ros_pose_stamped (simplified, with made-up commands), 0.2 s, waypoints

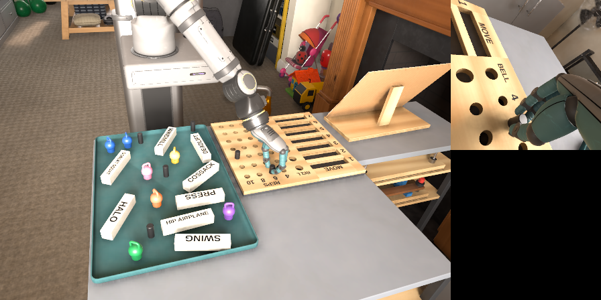R 537 223 38, 1 5 -100, 87 50 3, 11, tips 12 26 105, 17 50 106, 3 49 106. Base. Camera 1096 -95 548, -76 26 -60, 29 96 5
pose: {position: {x: 0.5366, y: 0.2226, z: 0.0377}, orientation: {x: -0.501, y: -0.865, z: -0.021, w: 0.008}}
gripper: {position: 0.0112}
thumb: {thumb_x: 0.0115, thumb_y: 0.0259, thumb_z: 0.1047}
index: {index_x: 0.0173, index_y: 0.0504, index_z: 0.1059}
middle: {middle_x: 0.0028, middle_y: 0.0491, middle_z: 0.1058}
base: {forward: 0.0000, left: 0.0000, turn_left: 0.000}

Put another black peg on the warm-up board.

pose: {position: {x: 0.5367, y: 0.2221, z: 0.0375}, orientation: {x: -0.501, y: -0.865, z: -0.021, w: 0.008}}
gripper: {position: 0.0215}
thumb: {thumb_x: 0.0115, thumb_y: 0.0213, thumb_z: 0.1048}
index: {index_x: 0.0173, index_y: 0.0561, index_z: 0.1059}
middle: {middle_x: 0.0028, middle_y: 0.0562, middle_z: 0.1058}
base: {forward: -0.0001, left: 0.0000, turn_left: 0.000}
